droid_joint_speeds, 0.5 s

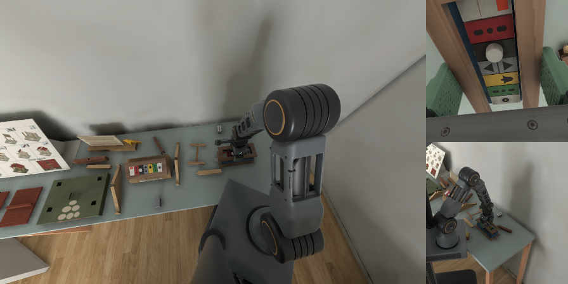R joints -36 34 124 0 22 -87, 352 213 80, -1 0 -100, 84 54 -1, 83. Torso joints 565. Base. Head 24 61. Camera 1 193 775, 45 20 -87, 40 -92 0

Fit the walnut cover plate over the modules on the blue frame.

[0.04, 0.01, 0.15, 0.34, -0.36, -0.36, 0.22, 0.000, 0.000, 0.000, 0.000, 0.00, 0.00]
